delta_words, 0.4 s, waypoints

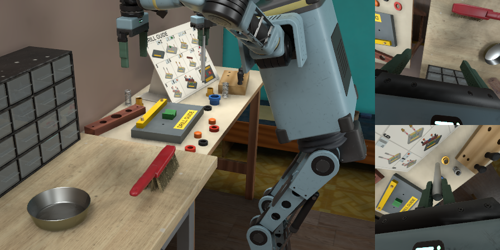R 70 529 2127, 0 100 1, 81 0 59, 19. L -152 382 1358, 0 100 0, -35 0 -94, 110. Base. Camera 786, 0 40 92, 100 0 0

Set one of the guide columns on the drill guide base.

R left 56 up 1 near 86 ccw 27 close 6 L right 0 tipaway 0 B500500500
